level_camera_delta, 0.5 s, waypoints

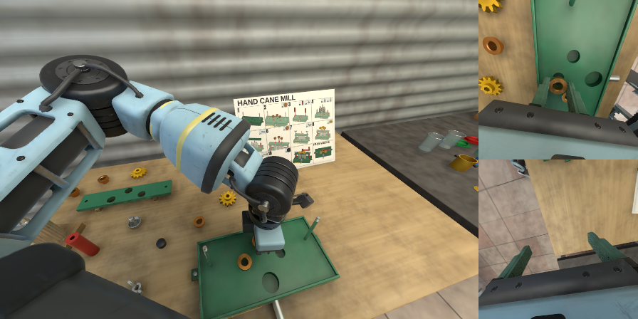R 440 168 159, 0 100 -1, -23 1 97, 110. L 50 403 163, -1 100 1, 6 1 -100, 32. Base. Head 17 41. Camera 475, 0 66 75, 100 0 0

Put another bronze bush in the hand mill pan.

R499500500 L502503498500500499468
